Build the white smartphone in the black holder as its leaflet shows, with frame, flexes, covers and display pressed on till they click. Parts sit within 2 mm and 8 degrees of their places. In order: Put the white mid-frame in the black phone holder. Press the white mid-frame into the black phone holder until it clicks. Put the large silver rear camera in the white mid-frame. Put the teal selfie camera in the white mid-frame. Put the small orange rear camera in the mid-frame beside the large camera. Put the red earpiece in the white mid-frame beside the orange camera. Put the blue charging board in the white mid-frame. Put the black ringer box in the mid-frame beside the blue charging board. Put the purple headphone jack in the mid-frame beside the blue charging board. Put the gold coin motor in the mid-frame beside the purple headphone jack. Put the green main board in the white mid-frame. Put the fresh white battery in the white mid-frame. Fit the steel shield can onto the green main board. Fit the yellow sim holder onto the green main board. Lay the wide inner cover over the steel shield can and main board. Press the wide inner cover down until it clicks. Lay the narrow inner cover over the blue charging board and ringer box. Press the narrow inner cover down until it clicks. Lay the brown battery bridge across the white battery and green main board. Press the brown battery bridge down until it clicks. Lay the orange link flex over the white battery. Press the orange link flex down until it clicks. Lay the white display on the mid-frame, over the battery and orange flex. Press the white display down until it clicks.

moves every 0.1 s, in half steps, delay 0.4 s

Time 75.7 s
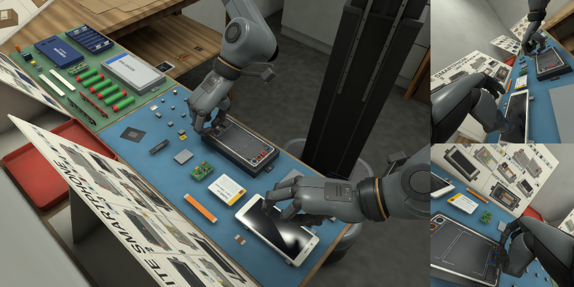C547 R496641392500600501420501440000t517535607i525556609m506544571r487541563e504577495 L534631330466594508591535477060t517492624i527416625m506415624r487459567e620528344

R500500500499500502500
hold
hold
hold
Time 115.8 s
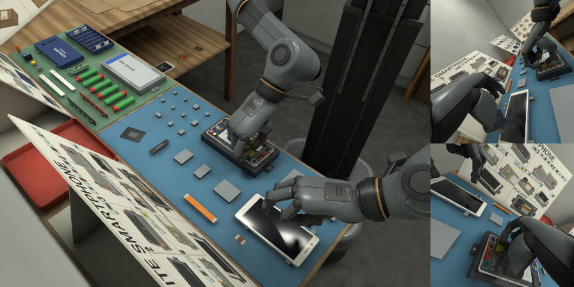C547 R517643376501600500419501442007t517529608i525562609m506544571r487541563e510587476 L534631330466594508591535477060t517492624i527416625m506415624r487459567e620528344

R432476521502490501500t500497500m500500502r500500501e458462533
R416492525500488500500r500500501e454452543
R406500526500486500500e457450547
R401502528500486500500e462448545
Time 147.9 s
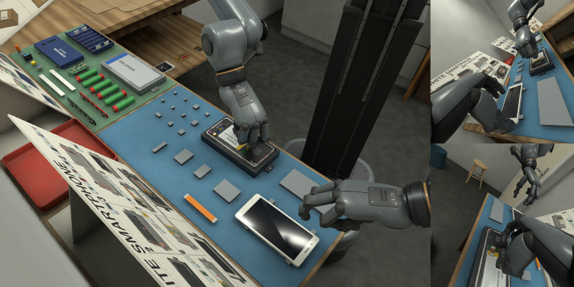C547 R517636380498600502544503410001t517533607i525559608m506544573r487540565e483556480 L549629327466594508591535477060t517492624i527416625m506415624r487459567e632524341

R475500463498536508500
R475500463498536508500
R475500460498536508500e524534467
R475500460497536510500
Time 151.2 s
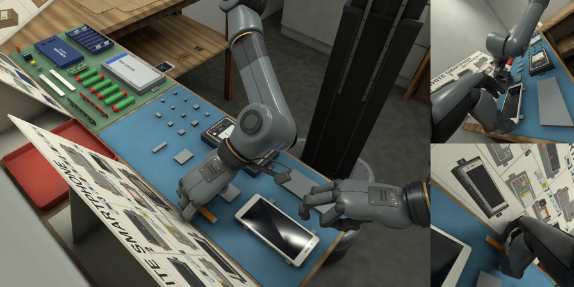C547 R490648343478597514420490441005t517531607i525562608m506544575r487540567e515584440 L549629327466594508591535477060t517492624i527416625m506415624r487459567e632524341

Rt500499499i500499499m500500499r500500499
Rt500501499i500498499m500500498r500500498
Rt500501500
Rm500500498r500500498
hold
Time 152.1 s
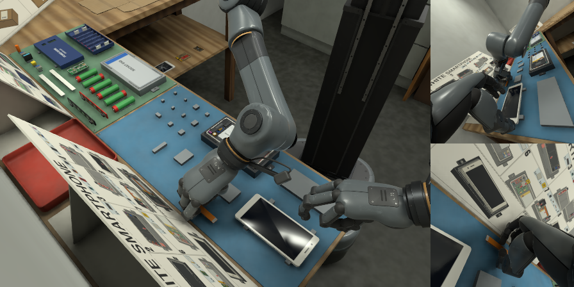C547 R490648343478597514420490441000t517535607i525557609m506544572r487541565e515584440 L549629327466594508591535477060t517492624i527416625m506415624r487459567e632524341

R505444515
R512456535e482502536
R522476557e483510553
R532492576e490516568
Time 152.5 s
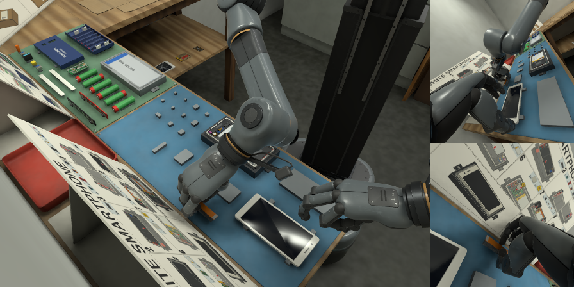C547 R490643343478597514420490441000t517534608i525557609m506544571r487540564e514583440 L549629327466594508591535477060t517492624i527416625m506415624r487459567e632524341

R537498588e495518576
R538502594e499514581
R539502592e500510579
R537502591
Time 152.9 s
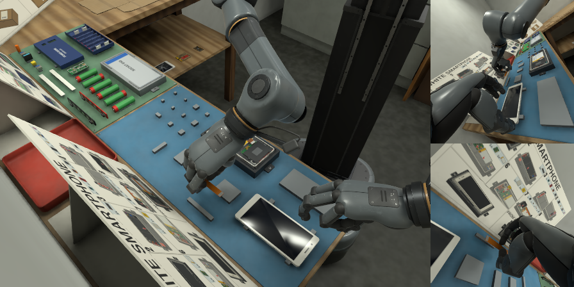C547 R494635352478597513420490441000t517534608i525557609m506544571r487540564e511584448 L549629327466594508591535477060t517492624i527416625m506415624r487459567e632524341

R535502587
R531508574
R525514556
R515522534
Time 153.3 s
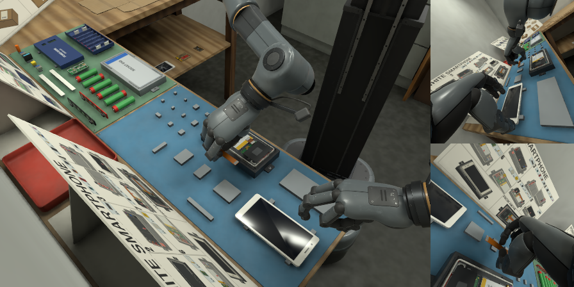C547 R502635372478597513420490440000t517534608i525557609m506544571r487540564e510587466 L549629327466594508591535477060t517492624i527416625m506415624r487459567e631524341

R506526513
R502518504
hold
hold
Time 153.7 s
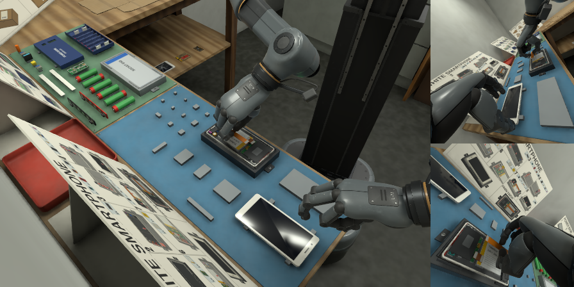C547 R508637386478597514420490440000t517534608i525557609m506544571r487540564e512588480 L549629327466594508591535477060t517492624i527416625m506415624r487459567e631524341

hold
R499504497503500499500
R500510496
R501510498e497500494
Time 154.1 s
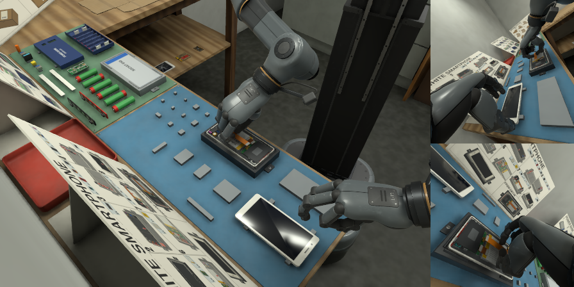C547 R509640387478596514420490440000t517534608i525557609m506544571r487540564e513588481 L549629327466594508591535477060t517492624i527416625m506415624r487459567e632524341

R500506500e495498497
R499504502
hold
hold
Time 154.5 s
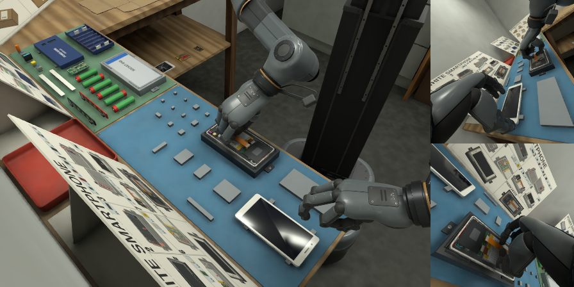C547 R509642387478596515420491440000t517534608i525557609m506544571r487540564e513588480 L549629327466594508591535477060t517492624i527416625m506415624r487459567e632524341

R500502500
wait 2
R500498500500504500500
R500496500500506500500
R498498499499506502500t501502499
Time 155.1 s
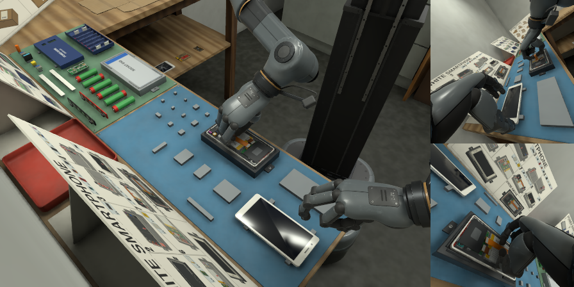C547 R509642387478596515420491440000t517535608i525556608m506544571r487540564e512588480 L549629327466594508591535477060t517492624i527416625m506415624r487459567e632524341

R500502500499504502500
R500502500
R500502500
hold
Rt500501500
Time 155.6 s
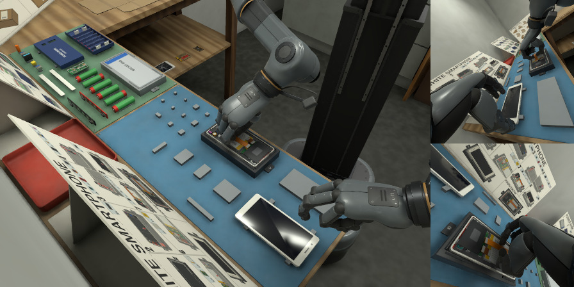C547 R509642387478596516418491443000t517535608i525556608m506544571r487540564e513589480 L549629327466594508591535477060t517492624i527416625m506415624r487459567e632524341

hold
hold
R500502500498498499500
R502502501499496497500
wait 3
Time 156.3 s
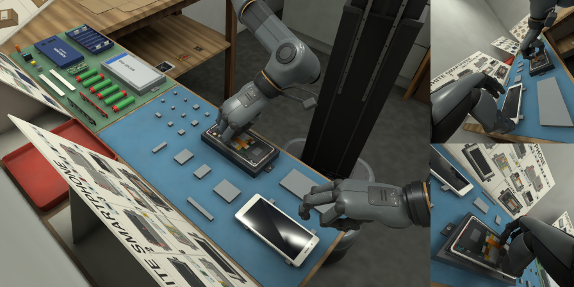C547 R509642387478596515418490443000t517535607i525556608m506544571r487540564e513589479 L549629327466594508591535477060t517492624i527416625m506415624r487459567e632524341

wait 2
Ri500501501m500500501
Rt500498500i500503501m500500502r500500502
Rt500497500i500505501m500500503
Rm500500503r500500502
R498502499i500505501
Rr500500501
R498494499
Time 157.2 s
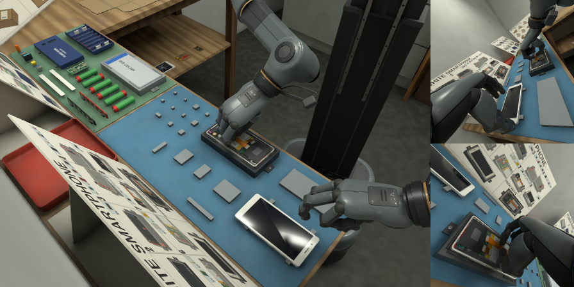C547 R509642387479597515419491442000t517535607i525556608m506544572r487540564e513589480 L549629327466594508591535477060t517492624i527416625m506415624r487459567e632524341

R500488500t500504500i500497500
Rt500506500i499495500
Rt500505500
Rt500503500i499495500
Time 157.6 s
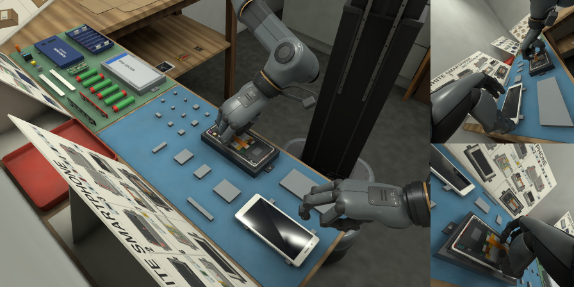C547 R509642387479597515419491442003t517533607i525561609m506544575r487540566e513589480 L549629327466594508591535477060t517492624i527416625m506415624r487459567e632524341

Rt500502500i499495500
Rt500502500i499495500
Rt500503500i499496500
R499508502t500504500
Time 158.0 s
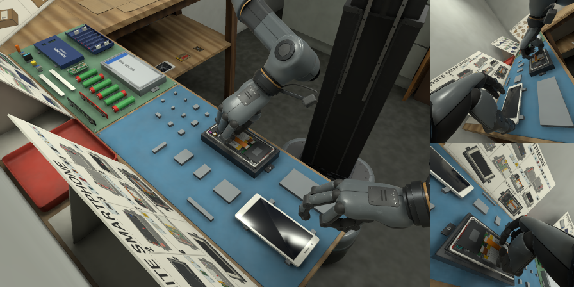C547 R509641387479597515419491442000t517537607i525557609m506544575r487540567e513588480 L549629327466594508591535477060t517492624i527416625m506415624r487459567e632524341

R499518502t501501499i500498499m500500499r500500499
R499522502t501501499i500498499m500500498r500500498
R501528503m500500497
R503526502r500500498
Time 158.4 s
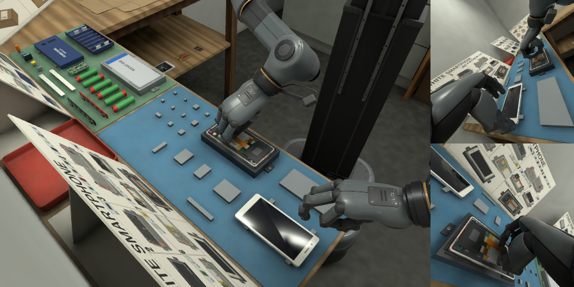C547 R509641387479597515419491442000t517539608i524552609m506544575r487540567e513588480 L549629327466594508591535477060t517492624i527416625m506415624r487459567e632524341

hold
Rt501501501
hold
R502522504 L497502498500498500500t500504499i500496500m500496500
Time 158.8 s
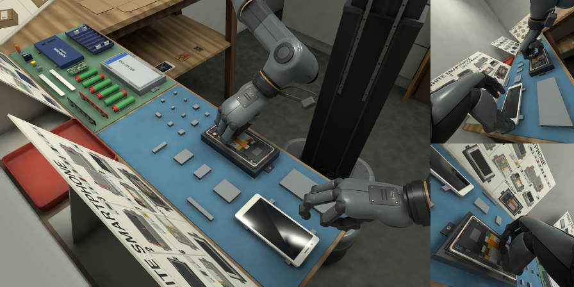C547 R508643387478597514419490443000t517540606i524551607m506544573r487540565e513589480 L549629327466594508591535477060t517492624i527416625m506415624r487459567e631524341

R503508502 L489504498502488497500t500509499i501490500m500491500
R501492503503496499500i500499501 L481506501504476493500t500512500i501488500m500488500
R494472506500488500500t500498501i500502501e478482517 L473506503503470490500
R483456509496478500500t500494500i500507500m500500502r500500502e462466533 L473504507502466489500
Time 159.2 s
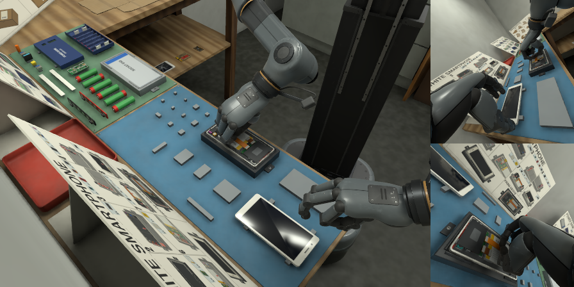C547 R509643387479597513419490443000t517540606i524551607m506544572r487540564e513589480 L549629327466594508591535477060t517492624i527416625m506415624r487459567e631524341

R471462513492470498500t500492500i501510500m500500503 L474504508502466489500m500499500
R458476517491466495500t500493500i501509500r500500502 L477506507503466490500
R448488518491464495500 L473506507503466490500
R446494517490464494500t500498500r500500501 L472508504503466488500
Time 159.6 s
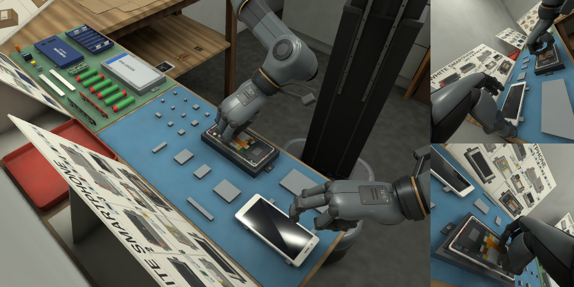C547 R508640387479597513421491439000t517539608i524551609m506544572r487540564e511587482 L545630327470595505595531492083t516503624i528404625m506404624r487459567e631523342

R448498518489464496500 L474508505503466488500
R448498518489464496500 L475506507503466490500
R447498520491464495500 L474506506503466490500
R447496520491464495500 L475506504502466489500
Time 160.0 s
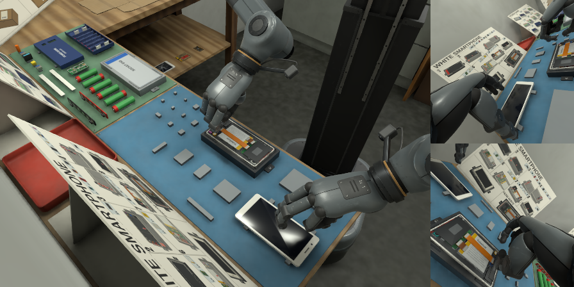C547 R500634390480598502438489423005t517532607i525562609m506544575r487540566e502576494 L540631329477597500596523517085t516504624i528403625m506402624r487459567e630524342

R445498519490464494500 L475508504502466489500
R445500519490464494500 L475510504503464490500e480536511
R445500519490464494500 L477516503503464490500e469534514
R448498518490466494500 L485522503502468489500
